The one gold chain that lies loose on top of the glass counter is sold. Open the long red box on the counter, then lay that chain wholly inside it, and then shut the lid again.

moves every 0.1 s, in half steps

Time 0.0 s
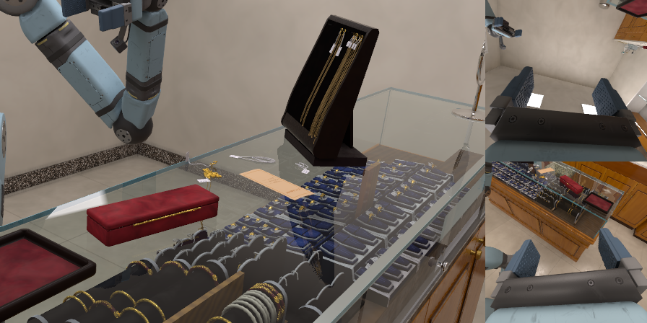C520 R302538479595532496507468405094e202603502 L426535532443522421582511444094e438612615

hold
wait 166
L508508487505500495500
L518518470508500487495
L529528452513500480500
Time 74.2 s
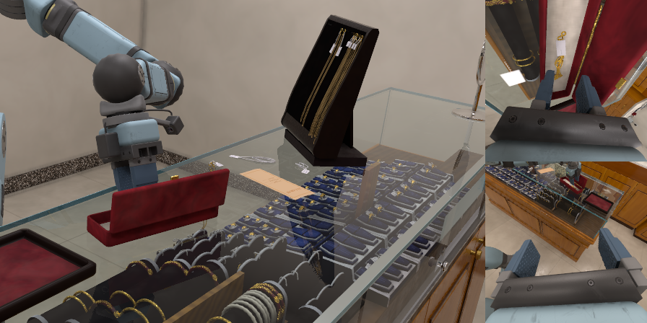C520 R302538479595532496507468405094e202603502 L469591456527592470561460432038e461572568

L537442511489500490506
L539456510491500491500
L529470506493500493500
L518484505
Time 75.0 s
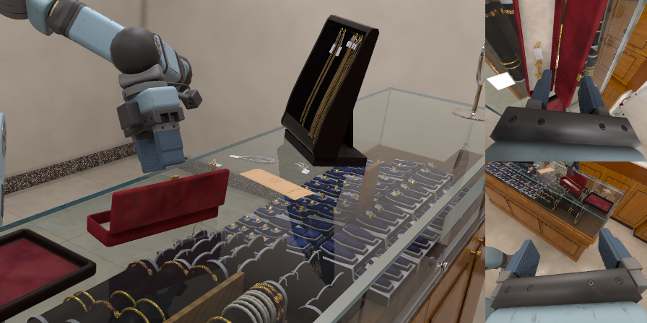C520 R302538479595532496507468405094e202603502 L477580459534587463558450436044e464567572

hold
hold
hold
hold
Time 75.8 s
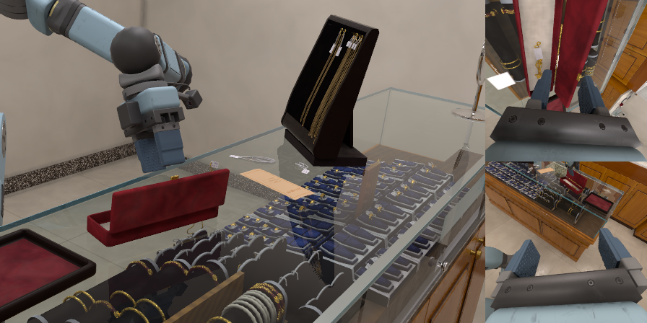C520 R302538479595532496507468405094e202603502 L477580459533587463558450436044e464567572

hold
hold
hold
hold
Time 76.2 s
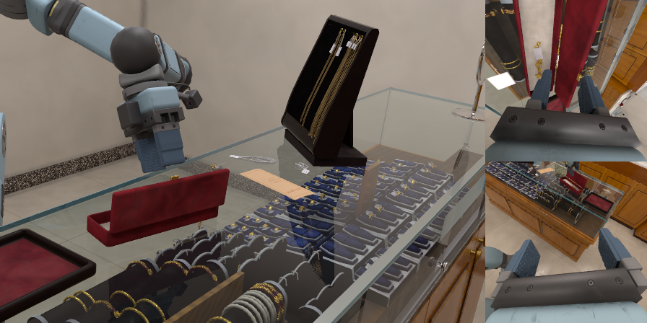C520 R302538479595532496507468405094e202603502 L477580459533587463558450436044e464567572

hold
hold
hold
hold
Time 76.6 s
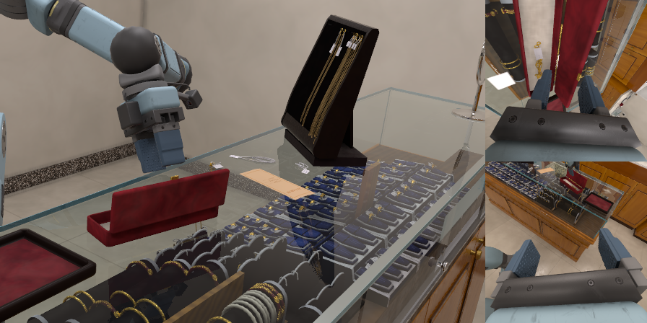C520 R302538479595532496507468405094e202603502 L477580459533587463558450436044e464567572

hold
hold
hold
hold
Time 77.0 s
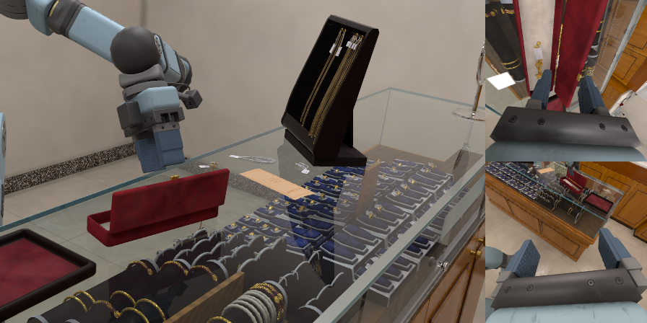C520 R302538479595532496507468405094e202603502 L477580459533587463558450436044e464567572

hold
hold
hold
hold
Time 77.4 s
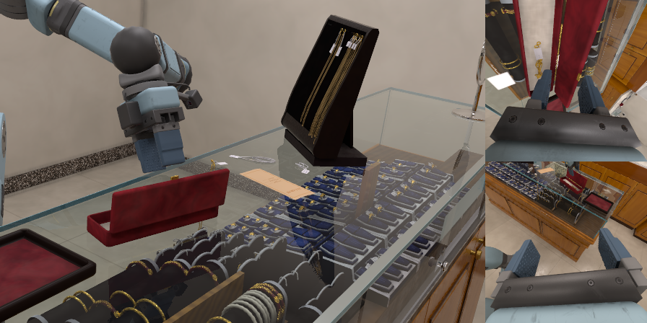C520 R302538479595532496507468405094e202603502 L477580459533587463558450436044e464567572

hold
hold
hold
L516500484
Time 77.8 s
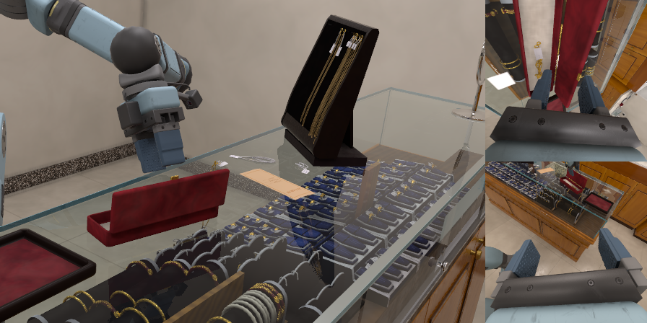C520 R302538479595532496507468405094e202603502 L477580459533587463558450436044e464567572

L533504470
L531528468
L521548479500500500497
L500534502
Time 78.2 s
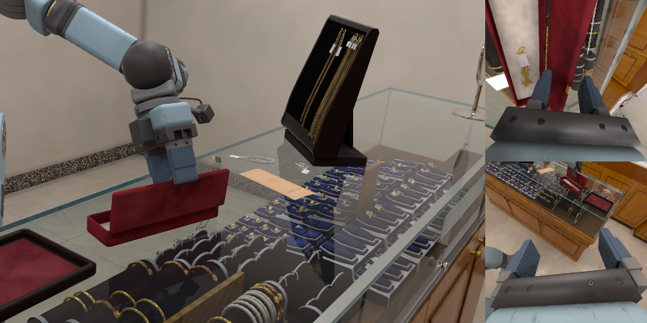C520 R302538479595532496507468405094e202603502 L483586453533587463558450436044e462569567

L479510523500500500491e505512525
L473498531
L474498527502500502500
L478506525503500505500
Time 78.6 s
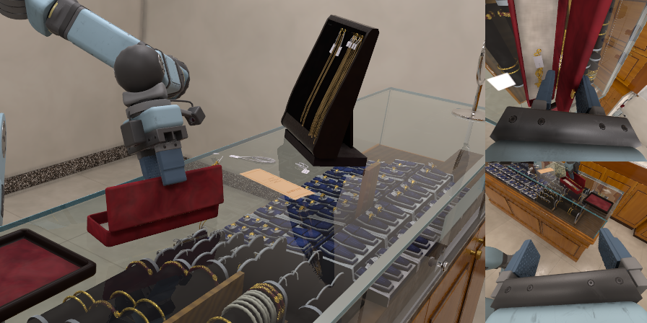C520 R302538479595532496507468405094e202603502 L478587458533587464558451435035e463570572

L478516525503500505500
L479524523504500503500
L483528520504500503500
L486528516506500503500
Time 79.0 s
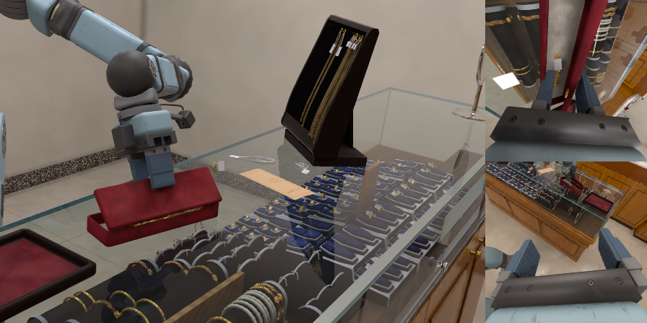C520 R302538479595532496507468405094e202603502 L474591463531589466560454434035e464571577

L490524511504500503500
L493520507502500502500
L495516505
L498514502
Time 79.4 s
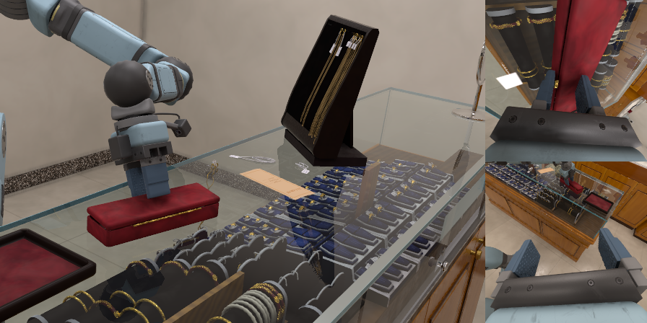C520 R302538479595532496507468405094e202603502 L472596465529590467560456433036e464572579

L498514500
L498510500
hold
hold
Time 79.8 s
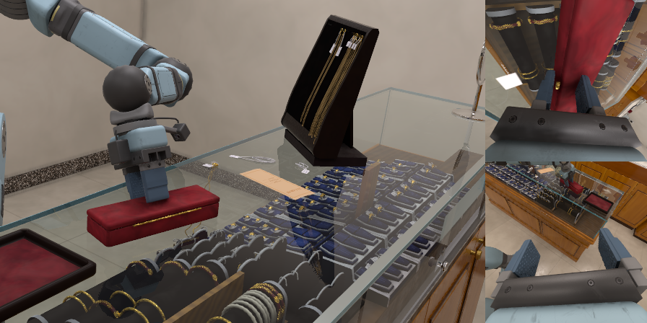C520 R302538479595532496507468405094e202603502 L472597465530590467560456434036e464572579

hold
hold
L492492511502500502510
L483480520502500502529
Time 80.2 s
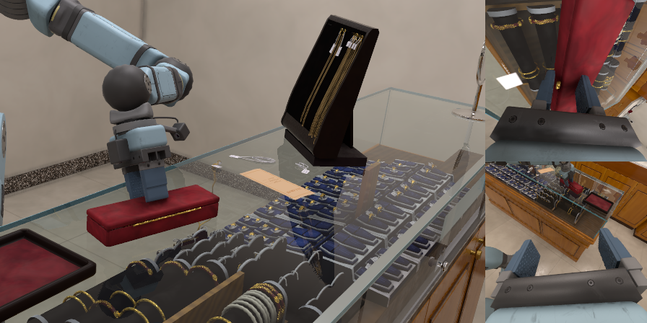C520 R302538479595532496507468405094e202603502 L472597466529590467560456433036e464572580

L476460529504500503500
L466444538505500505533
L462434543505500505500
L461432545507500505510
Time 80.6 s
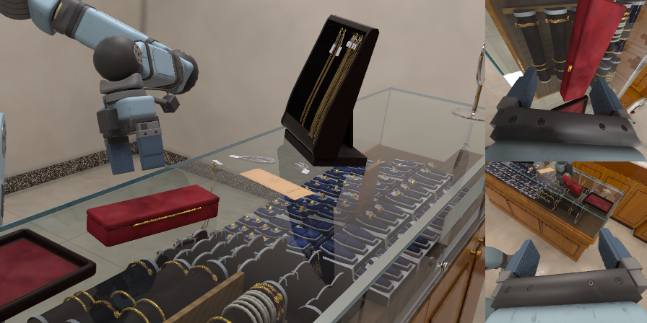C520 R302538479595532496507468405094e202603502 L464586474527592470561460432085e467568584

L467444536507500505500
L477462523503500505500
L488480512
hold
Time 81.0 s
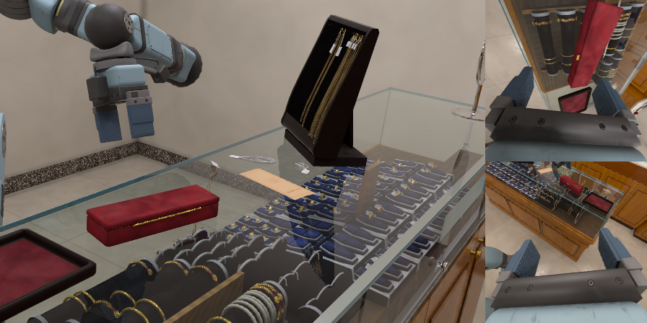C520 R302538479595532496507468405094e202603502 L459577480524593473562464431094e469564586

hold
hold
hold
hold
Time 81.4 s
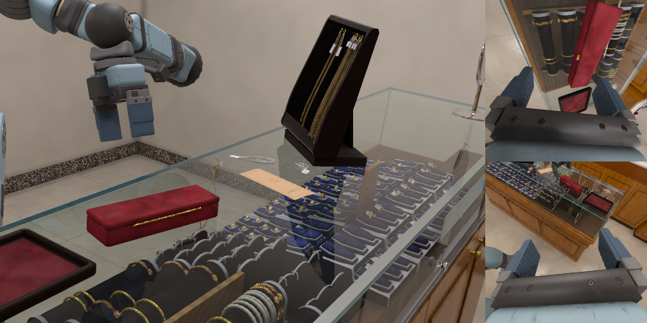C520 R302538479595532496507468405094e202603502 L459577480524593473563464431094e469564586

L498500498
hold
hold
hold
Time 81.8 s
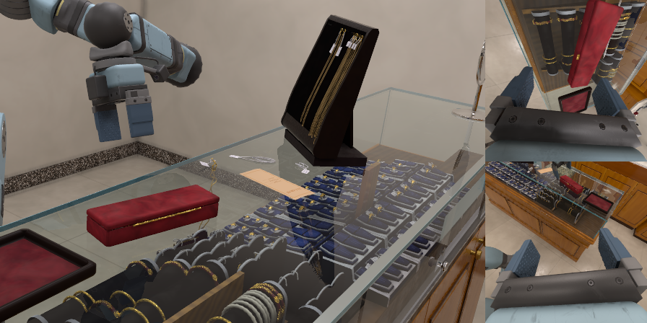C520 R302538479595532496507468405094e202603502 L458577480524593473563464431094e469564585

hold
hold
hold
hold
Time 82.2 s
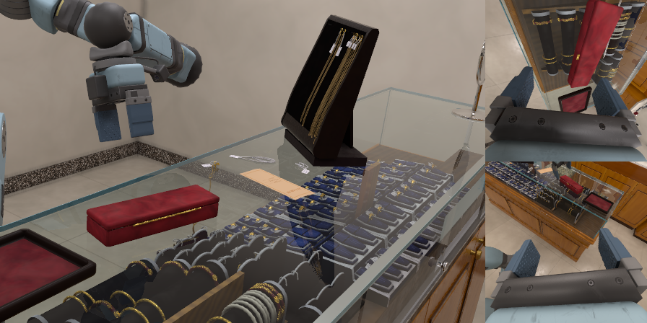C520 R302538479595532496507468405094e202603502 L458577480524593473563464431094e469564585

hold
hold
hold
hold
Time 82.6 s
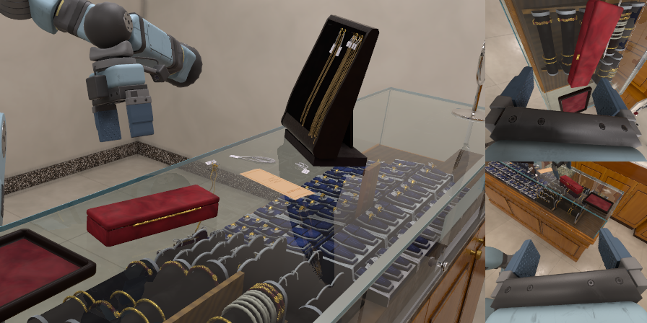C520 R302538479595532496507468405094e202603502 L458577480524593473563464431094e468564585

hold
hold
hold
hold
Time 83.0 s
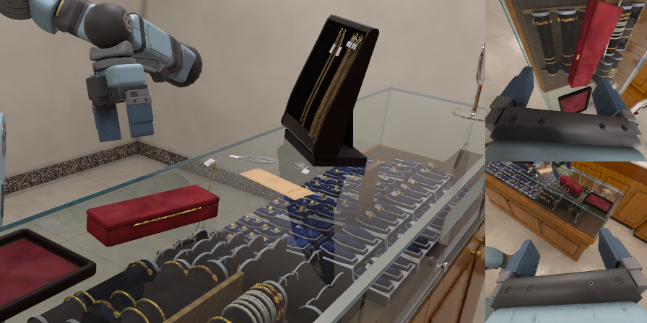C520 R302538479595532496507468405094e202603502 L458577480524593473563464431094e468564585

hold
hold
hold
hold
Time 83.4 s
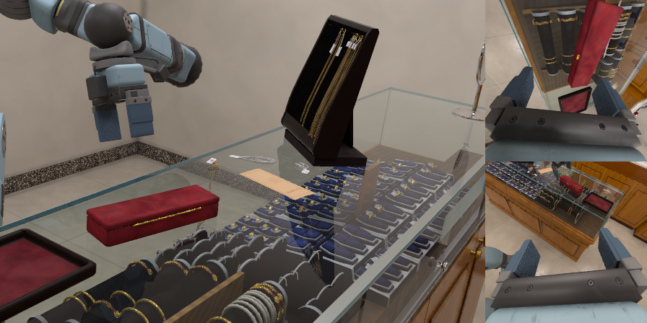C520 R302538479595532496507468405094e202603502 L458577480524593473563464431094e468564585

hold
hold
hold
hold
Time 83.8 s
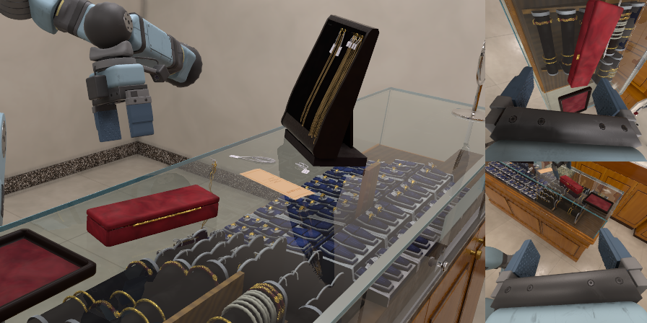C520 R302538479595532496507468405094e202603502 L458577480524593473563464431094e468564585

hold
hold
hold
hold
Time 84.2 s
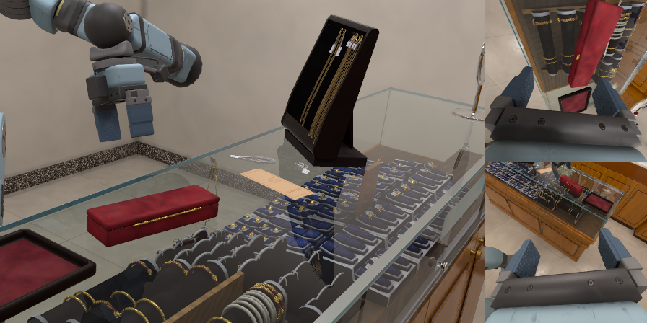C520 R302538479595532496507468405094e202603502 L458577480524593473563464431094e468564585

hold
hold
hold
hold
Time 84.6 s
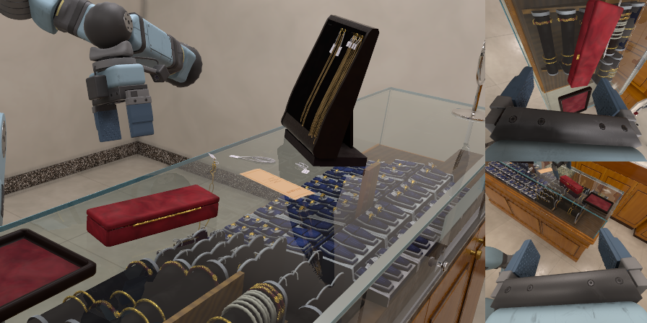C520 R302538479595532496507468405094e202603502 L458577480524593473563464431094e468564585

done
